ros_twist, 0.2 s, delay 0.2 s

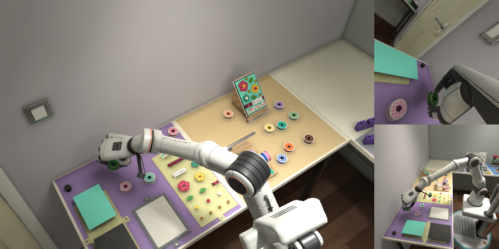R 690 369 887, 32 1 -95, 48 86 17, 23, tips 21 36 176, 22 98 178, 9 62 91, -14 58 81, -31 59 73. Base. Camera -205 461 2147, 58 -27 -77, -43 -90 0

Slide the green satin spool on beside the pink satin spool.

twist: {linear: {x: -0.063, y: -0.232, z: 0.048}, angular: {x: 0.34, y: 0.27, z: -0.15}}
gripper: {position: 0.008}
thumb: {thumb_x: 0.000, thumb_y: 0.000, thumb_z: 0.000}
index: {index_x: 0.000, index_y: 0.000, index_z: 0.000}
middle: {middle_x: 0.000, middle_y: 0.000, middle_z: 0.000}
ring: {ring_x: -0.005, ring_y: 0.007, ring_z: -0.003}
little: {little_x: 0.000, little_y: 0.000, little_z: 0.000}
cmd_vel: {linear: {x: 0.000, y: 0.000}, angular: {z: 0.00}}
